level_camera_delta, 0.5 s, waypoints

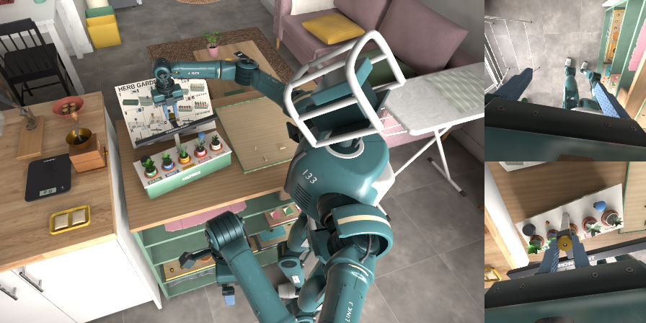R -296 866 1027, -2 100 1, 92 1 40, 23. L -44 778 331, 0 100 0, -7 0 100, 110. Base. Camera 1174, -1 75 67, 100 2 0

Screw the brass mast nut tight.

R499500500497618502477 L500500500 B500500500
